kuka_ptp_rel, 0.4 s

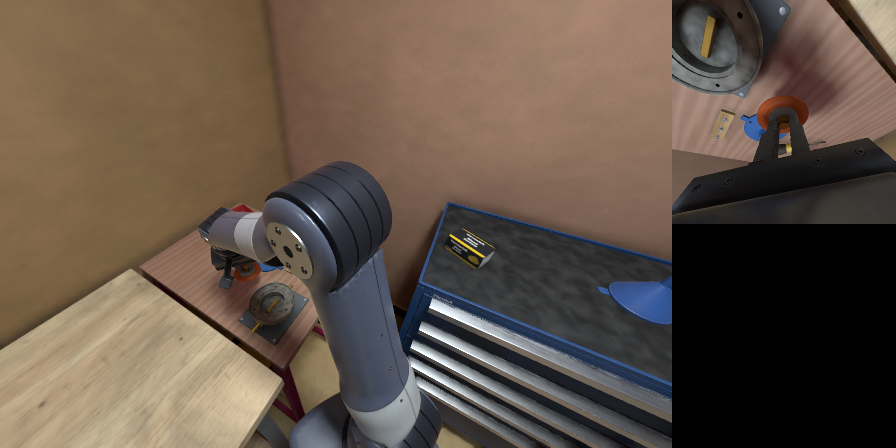R joints -27 26 89 -14 47 -142, 520 187 92, 36 -2 -93, 5 100 0, 17. Torso joints 476. Base. Camera 19 121 612, 71 -30 -64, -39 -92 0

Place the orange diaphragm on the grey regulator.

PTP_REL {A1 -1.10, A2 -12.55, A3 14.69, A4 -0.92, A5 -1.81, A6 2.06}
GRIP(13.2)
